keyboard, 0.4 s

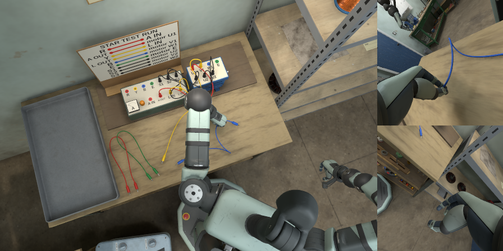R 577 1296 101, 2 94 -33, -9 33 94, 17, tips 12 19 104, 13 60 105, 6 36 62, -8 34 55. L 138 1403 346, 1 100 0, -93 0 37, 0, tips 11 -36 105, 14 -42 105, 6 -38 52, -8 -36 47. Base. Camera 2268, 0 97 24, 100 0 0

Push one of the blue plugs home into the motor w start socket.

R> x1 L> a13 f17 w5
